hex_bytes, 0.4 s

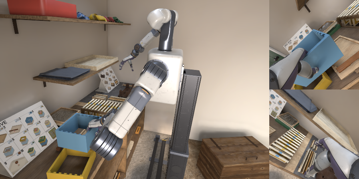R -56 373 1465, 0 100 0, -97 0 26, 96, tips 15 -12 123, 21 106 124, 4 106 125, -13 107 122, -28 104 102. L -226 656 878, -21 98 5, 91 21 -36, 7, tips 16 -34 124, 22 -56 126, 5 -55 125, -12 -54 121, -28 -55 109. Base. Camera 835, 2 36 93, 100 -5 0

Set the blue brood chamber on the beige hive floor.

800800800800800800000800800800800800800800800800800800800800800800C5F76D9398177F8831FFF7EF7F880280080080080080080080580D7FB8167FD805800800800
